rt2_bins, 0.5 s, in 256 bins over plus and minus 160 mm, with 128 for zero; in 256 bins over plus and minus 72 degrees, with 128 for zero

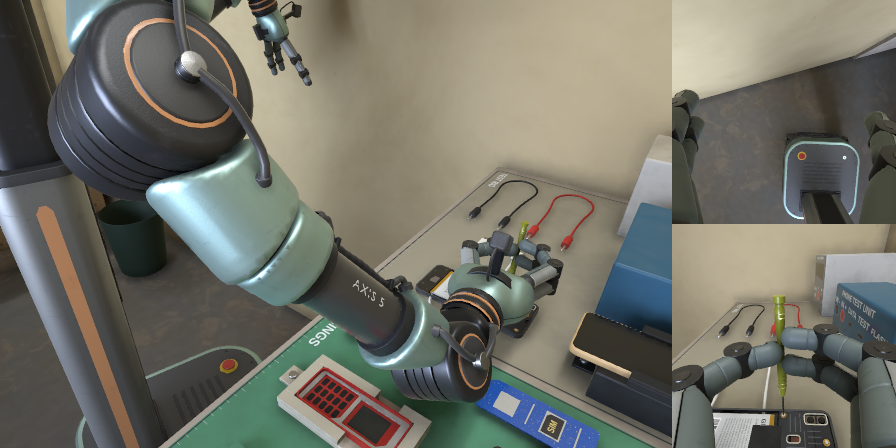R 384 -473 79, 94 34 -1, 34 -94 3, 0, tips 0 -10 130, 12 6 131, -12 6 131. L 439 242 161, 37 0 -93, 0 -100 0, 126, tips 0 75 145, 12 -74 147, -12 -74 147. Base. Camera -75 -741 398, 47 72 -51, 84 -55 0

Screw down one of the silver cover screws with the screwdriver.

0 127 127 128 128 128 99 255 128 128 128 128 128 128 128 128 128 128 128 128 128 128 128 0 128 128 128 128 128 128 128 128 128 128 128 128
